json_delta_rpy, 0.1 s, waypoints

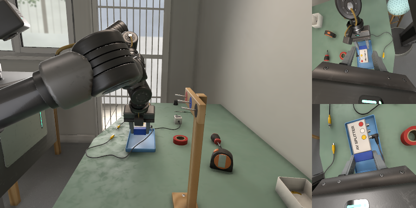R 454 193 67, 0 47 -88, 100 -1 0, 50. L 418 255 239, 11 -62 -78, -91 26 -33, 50. Base. Camera 489 -566 393, 3 96 -27, 100 -3 3

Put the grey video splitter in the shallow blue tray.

{"right": {"position": {"x": 0.5, "y": -1.0, "z": 1.4}, "rotation": {"roll": 0.3, "pitch": -0.7, "yaw": -0.2}, "grip": 0.36}, "left": {"position": {"x": -0.1, "y": 0.0, "z": -0.6}, "rotation": {"roll": -0.3, "pitch": 0.1, "yaw": 0.1}}, "base": {"forward": -0.9, "left": 0.0, "turn_left": 0.0}}
